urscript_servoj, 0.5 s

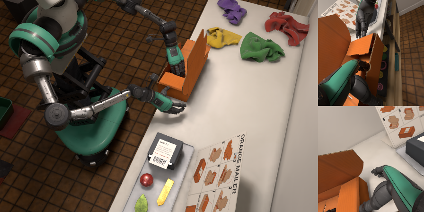R joints 70 48 -77 101 33 -40 126, 619 -71 868, 29 78 -56, 84 -49 -24, 96, tips 16 -9 123, 21 106 124, 4 107 126, -13 107 122, -28 104 102. L joints 46 34 -38 98 55 -74 -17, 543 118 820, 1 9 -100, -60 80 6, 96, tips 16 8 122, 21 -106 124, 4 -107 125, -13 -107 122, -28 -104 102. Torso joints 214. Base. Camera 819 -864 2073, -18 51 -84, 94 34 0
servoj([1.2172, 0.8309, -1.3416, 1.7646, 0.5801, -0.7061, 2.2004]) # right
rq_move(0) # right
set_thumb([0.016, -0.009, 0.123]) # right
set_index([0.021, 0.106, 0.124]) # right
set_middle([0.004, 0.107, 0.126]) # right
set_ring([-0.013, 0.107, 0.122]) # right
set_little([-0.028, 0.104, 0.102]) # right
servoj([0.8064, 0.6008, -0.6626, 1.7186, 0.9631, -1.2914, -0.2891]) # left
rq_move(0) # left
set_thumb([0.016, 0.008, 0.122]) # left
set_index([0.021, -0.106, 0.124]) # left
set_middle([0.004, -0.107, 0.125]) # left
set_ring([-0.013, -0.107, 0.122]) # left
set_little([-0.028, -0.104, 0.102]) # left
set_torso([0.214])
set_base([0.000, 0.000, 0.0000])

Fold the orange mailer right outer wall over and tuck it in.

servoj([1.2153, 0.8149, -1.3419, 1.7537, 0.5613, -0.7161, 2.2092]) # right
set_thumb([0.014, -0.007, 0.124]) # right
set_index([0.021, 0.105, 0.125]) # right
set_middle([0.004, 0.107, 0.125]) # right
set_ring([-0.013, 0.106, 0.122]) # right
set_little([-0.027, 0.104, 0.102]) # right
servoj([0.8498, 0.5763, -0.6889, 1.6077, 1.0459, -1.3324, -0.4529]) # left
rq_move(1) # left
set_thumb([0.015, 0.008, 0.123]) # left
set_index([0.021, -0.106, 0.125]) # left
set_middle([0.007, -0.102, 0.128]) # left
set_ring([-0.012, -0.107, 0.122]) # left
set_little([-0.028, -0.104, 0.103]) # left
set_torso([0.213])
set_base([0.000, 0.000, -0.0001])
